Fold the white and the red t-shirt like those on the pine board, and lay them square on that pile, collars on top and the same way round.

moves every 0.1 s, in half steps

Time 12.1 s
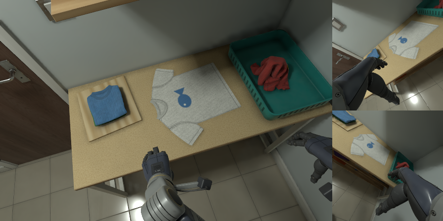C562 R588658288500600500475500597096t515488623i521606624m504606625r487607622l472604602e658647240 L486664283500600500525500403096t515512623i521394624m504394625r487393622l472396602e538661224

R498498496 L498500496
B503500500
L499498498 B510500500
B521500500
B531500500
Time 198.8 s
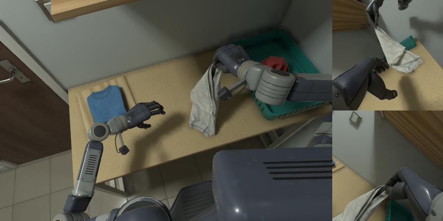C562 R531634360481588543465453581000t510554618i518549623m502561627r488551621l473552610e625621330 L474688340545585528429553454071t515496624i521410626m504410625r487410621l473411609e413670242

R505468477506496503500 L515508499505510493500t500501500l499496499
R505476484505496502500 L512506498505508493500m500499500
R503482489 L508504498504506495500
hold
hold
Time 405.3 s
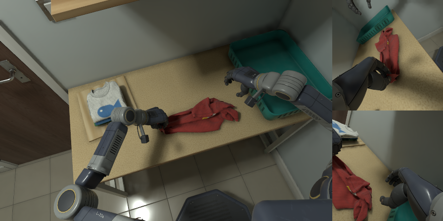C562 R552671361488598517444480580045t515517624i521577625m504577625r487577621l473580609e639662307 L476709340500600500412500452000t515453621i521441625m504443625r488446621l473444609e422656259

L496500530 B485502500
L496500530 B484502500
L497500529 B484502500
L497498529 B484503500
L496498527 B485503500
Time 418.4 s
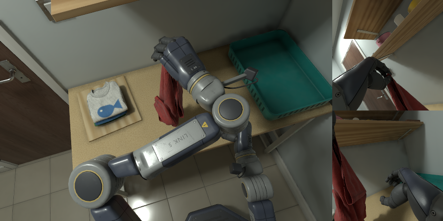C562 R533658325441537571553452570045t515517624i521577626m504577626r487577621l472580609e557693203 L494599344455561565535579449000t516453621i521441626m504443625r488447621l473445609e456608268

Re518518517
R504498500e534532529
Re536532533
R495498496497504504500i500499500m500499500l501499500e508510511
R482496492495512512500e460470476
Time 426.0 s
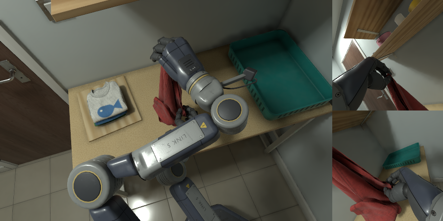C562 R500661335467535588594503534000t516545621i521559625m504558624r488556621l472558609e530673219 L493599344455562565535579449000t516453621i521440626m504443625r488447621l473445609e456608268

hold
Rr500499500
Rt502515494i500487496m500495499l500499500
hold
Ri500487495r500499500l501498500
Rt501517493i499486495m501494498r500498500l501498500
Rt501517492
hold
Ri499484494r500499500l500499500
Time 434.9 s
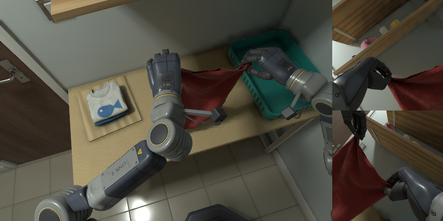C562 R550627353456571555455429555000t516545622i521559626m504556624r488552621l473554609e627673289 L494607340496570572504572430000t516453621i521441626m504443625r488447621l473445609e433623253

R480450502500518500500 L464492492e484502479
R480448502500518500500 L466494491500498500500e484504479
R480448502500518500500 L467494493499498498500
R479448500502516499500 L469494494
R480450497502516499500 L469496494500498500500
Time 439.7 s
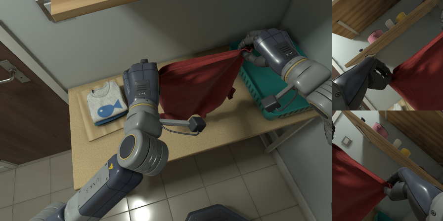C562 R544606346473576559468435569000t516545622i521559626m504556624r488552621l473554609e616645305 L483606330495576564506564424000t516453621i522441626m504443625r488447621l473445609e426622243

R513500457487500493500 L510500456486500499500e506502511
R513502457487500493500 L511502458486500499500
R514502458488500495500 L511502458488500500500e507496508
R512502459488500495500 L509504459488500500500e510508518
R510504460488500495500e516468496 L510506460486500499500
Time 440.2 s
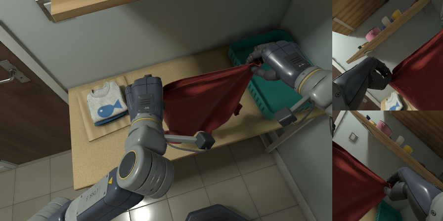C562 R548607336477583550466445576000t516545622i521559626m504556624r488552621l473554609e616638305 L485607319495583555507556417000t516453621i522441626m504443625r488447621l473445609e428623246

R510506460487500493500e527462492 L510506460486500499500e503494505
R512506459487498493500e528462489 L510506460486502499500e503490501
R514508458486496492500e529466486 L511508458484502500500e507494510
R514514458485496492500t502517492e528468485 L510512456482502501500
R511516458485496492500e530470484 L511516458484504500500
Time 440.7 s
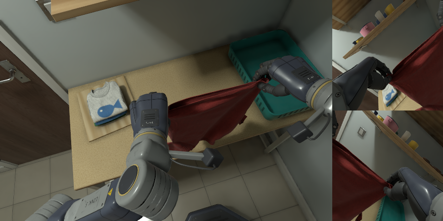C562 R551611323482591537460459582000t516545622i521559626m504556624r488552621l473554609e624628302 L488610306497591541505541409000t516453621i522441626m504443625r488447621l473445609e429620248

R511520458485496492500e532476483 L509522459484504500500
R512524459485496492500e529480482 L509524459483504498500
R511526462485496492500e527484483 L509526463483504498500
R510528467485496494500e515496490 L508528468484504500500
R505528477485496494500e504506498 L505530477484504500500e496502493
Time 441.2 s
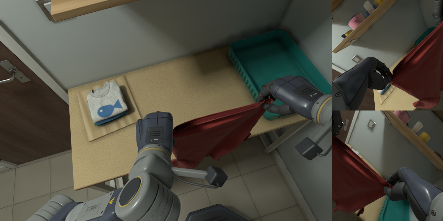C562 R554618313487596525455472585000t516545622i521559626m504556624r488552621l473554609e631623298 L491617297499596528502528404000t516452621i522441626m504443625r488447621l473445609e429621247

R503530485485498492500e500508500 L503530485484504500500e493502492
R501532490487498493500e509502495 L501532490487502500500e497506495
R502534495490500494500e512504493 L501534493487500500500e493504490
R502536495490500494500e515502490 L502536495488500500500e493506490
R502538495491500496500e520500487 L503538496490500499500e493506488
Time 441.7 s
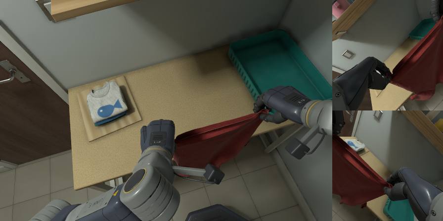C562 R555628311493599512453486587000t516545622i521559626m504556624r488552621l473554609e634624296 L491628294500599514501514401000t516452621i522441626m504443625r488447621l473445609e427622245

R503540496491500496500e517504489 L503542496488500500500e492508489
R501542497491500496500e515504490 L501542497489500501500e492502486
R499542498493500495500e517498486 L499540498491500500500e489498481
R501536497493500495500e511500492 L501536497493500499500e492502486
R501526497494500497500e504506498 L501526497495500498500
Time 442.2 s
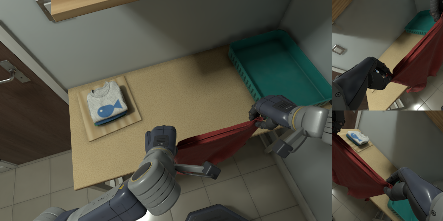C562 R555640310498600504453496588000t516545622i521559626m504556624r488552621l473554609e638624293 L492639294500600505501505400000t516452621i522441626m504443625r488447621l473445609e425623241

R499518498 L499518498496500500500
L499510498
R501502497 L501502497
hold
hold
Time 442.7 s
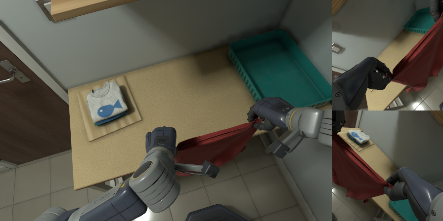C562 R555642310498600503452496588000t516545622i521559626m504556624r488552621l473554609e639626293 L491641294500600503501503400000t516452621i522441626m504443625r488447621l473445609e425624241

hold
hold
hold
R499498498 L499498498
hold
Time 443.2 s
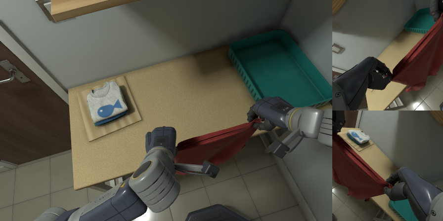C562 R554642310498600503452496588000t516546622i521559626m504556624r488552621l473554609e639626293 L491641294500600503501503400000t516452621i522441626m504443625r488447621l473445609e425624241

R501498497 L499500498
hold
R501498497
hold
hold
hold
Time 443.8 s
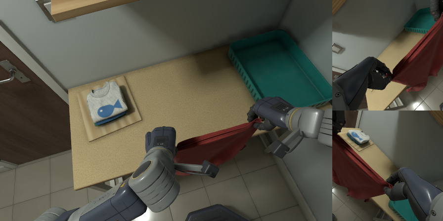C562 R554641310498600503452496588000t516546622i521559626m504556624r488552621l473554609e638626293 L491641294500600503501503400000t516452621i522441626m504443625r488447621l473445609e425624241

hold
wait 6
R501506497 L501506497
R501516497499500498500 L501516497
R500526500 L499526498
R500534500 L500534500
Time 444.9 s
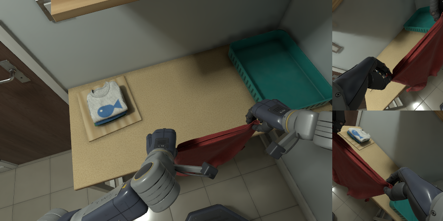C562 R554646311499600503452497588000t516546622i521559626m504556624r488552621l473554609e639628293 L491646294500600503501503400000t516452621i522441626m504443625r488447621l473445609e424627240

R500542500 L500542500497500499500
R500546500498500501500 L498546501
R499546503497500499500 L499546503e495524491
R499546503 L499546503
R499546503e510526493 L499546503498500501500
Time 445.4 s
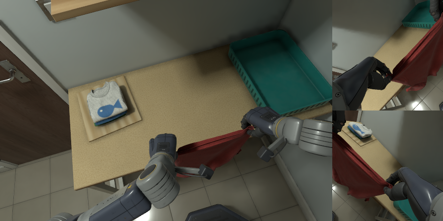C562 R554659311499600501452498588000t516546622i521559626m504556624r488552621l473554609e640636292 L491659295500600502501502400000t516452621i522441626m504443625r488447621l473445609e423634239

R498546505500500500500e505524493 L497546504
R499544507e505524493 L498546505
R498544505499500498500 L498544505500500500500
R498544505 L498544505
R498544505 L498542508498500501500
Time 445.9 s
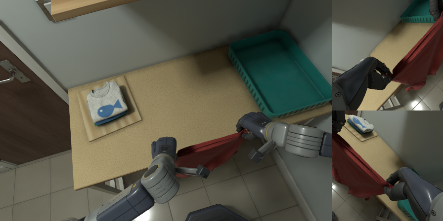C562 R554672314500600501452500588000t516546622i521559626m504556624r488552621l473554609e642643290 L490672297500600501501501400000t516452621i522441626m504443625r488447621l473445609e422642237

R498542508497500499500 L498542508
R498542513 L497542511497498499500
R497542515497502499500 L494542515497498499500e504518498
R496542518 L494542519497498499500e502516499
R494540522499502498500 L495542521497498499500e504516503
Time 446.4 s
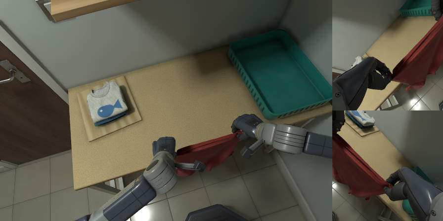C562 R552684318501600498453502588000t516546622i521559626m504556624r488552621l473554609e641650289 L489684302500600497502497400000t516452621i522441626m504443625r488447621l473445609e423648236

R493540524496502497500 L495540523496498500500
R494540526496502497500e489510506 L494540526
R492538527497502499500 L492538527498498501500
R493534529497502499500 L490534528498498501500
R493534529499502498500 L491534530497498499500
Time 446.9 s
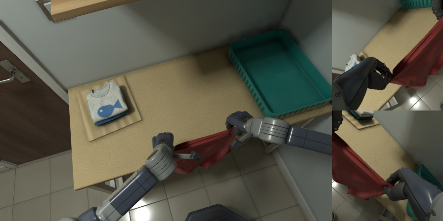C562 R550695326503600494455506589000t516546622i521559626m504556624r488552621l473554609e638654290 L487695310500600494504494400000t516453621i522441626m504443625r488447621l473445609e425653238

R491532530499502498500 L492532532496498500500
R492530532496502497500 L492530532496498500500
R491528534495502498500 L491528534497498499500
R491526537497504499500e478502514 L490528535497496499500
R489524538497504499500 L491526537496498500500
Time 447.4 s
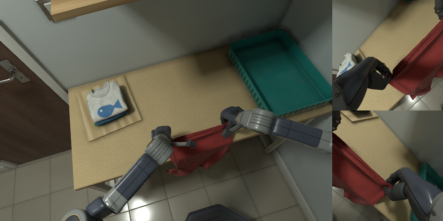C562 R548704336505599490457511590000t516546622i521559626m504556624r488552621l473554609e633657293 L485704320501599489506489401000t516453621i522441626m504443625r488447621l473445609e429656243

R490522540496502497500 L489522538496498500500e513496525
R490520540496502497500 L488518541497498499500
R489516542497502499500 L489516542497498499500
R489512542497502499500 L489512542497498499500
R489510542 L488510541498498501500
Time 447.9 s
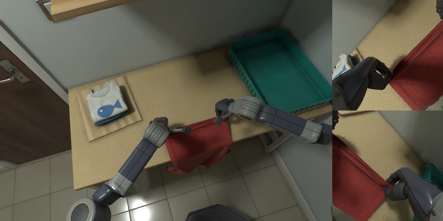C562 R545709348506599486459515590000t516546622i521559626m504556624r488552621l473554609e625657298 L481709332501599485508485401000t516453621i522441626m504443625r488447621l473445609e433656250

R489508542499500498500e470492516 L489508542498500501500
R489506542e468490517 L489506542498500501500
R490502540499500498500e469494514 L488504541498500501500
R491502534e471496514 L490502535
R493500524498500501500e478496510 L494498526500500500500
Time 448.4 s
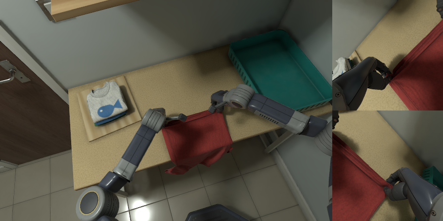C562 R542711359507598484459517590000t516546622i521559626m504556624r488552621l473554609e617656302 L479711343501599483508483402000t516453621i522441626m504443625r488447621l473445609e439655257

R495498516 L495498516
R498498508 L497498506
L500498500500500500500
hold
hold
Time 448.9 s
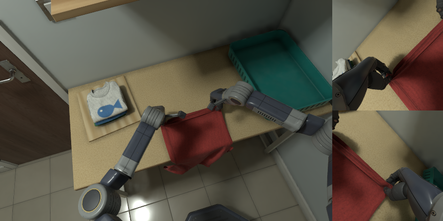C562 R541711361507598484459517590000t516546622i521559626m504556624r488552621l473554609e615655303 L478711345501598483508483402000t516453621i522441626m504443625r488447621l473445609e440655259

hold
B502500500
B510500500
B521500500
B532500499
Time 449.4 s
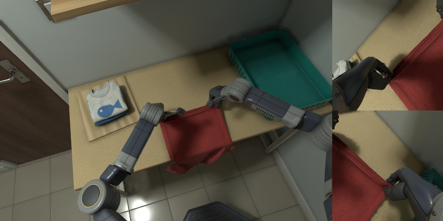C562 R540710365507599485459517590000t516545622i521559626m504556624r488552621l473554609e614655307 L477710348501599483508483402000t516453621i522441626m504443625r488447621l473445609e439655263

R498504505 B539500499
B542500499
B539500499
B532500499
B521500500
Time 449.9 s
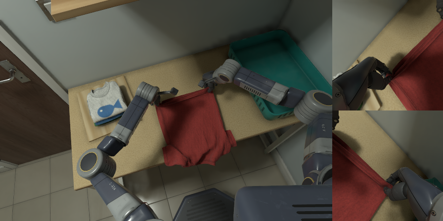C562 R535711388507598484459518590000t516546622i521559626m504556624r488552621l473554609e609655327 L472711372501598482507482402000t516453621i522441626m504443625r488447621l473445609e434655284

B509500500
hold
hold
hold
hold
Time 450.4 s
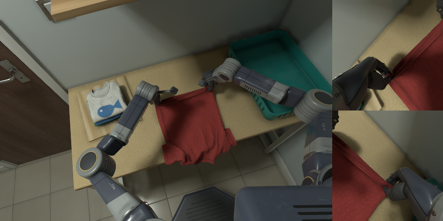C562 R535711388507599484459517590000t516546622i521559626m504556624r488552621l473554609e609655329 L472710371501599483507483402000t516453621i522441626m504443625r488447621l473445609e433655286

hold
hold
hold
hold
hold
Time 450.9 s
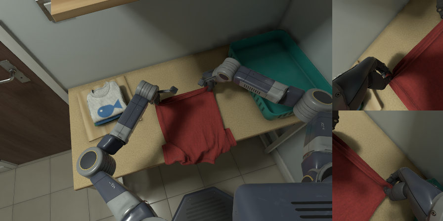C562 R535711388507598484459517590000t516546622i521559626m504556624r488552621l473554609e608655329 L471711372501598483507483402000t516453621i522441626m504443625r488447621l473445609e433655286

hold
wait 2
L501498497
R500498500 L500498500
R498500505 L498500505
R496500514 L496502514
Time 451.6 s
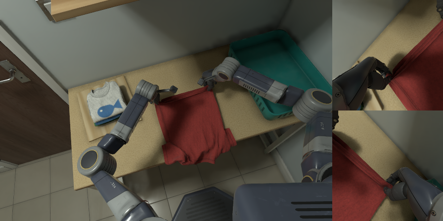C562 R534711389507598484459518590000t516546622i521559626m504556624r488552621l473554609e608655330 L471711373501598483507483402000t516453621i522441626m504443625r488447621l473445609e434655286

R494502519 L494502519
R495506523 L494506522
R494510526 L493508524
R494514526 L491514525
R494518526 L492518527
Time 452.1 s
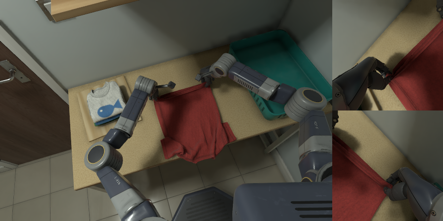C562 R533714397507598484459518590000t516546622i521559626m504556624r488552621l473554609e602656331 L469714380501598482507482402000t516453621i522441626m504443625r488447621l473445609e438655290

R495518523t501513495i500488496m500496499 L494518522t502489495i499512496m500505498
R495512516503500501500t501509496i500489496m500497499 L496514514504500500500t501492497i499510497m500504499
R498506508505500502500t500508497i499490497m500498499 L498508508507500501500t501494498m500503499
R499502503508498502500t499501499i499494498m500500499r500503500l500503500 L497502504507498501500t500501500i499506498m500501499r500497500l500497500
R501498502508500502500t498491502i499501499m500504500r500508500l500505500 L499498503507500501500t500511502i499500499m500497500r500493500l500494500
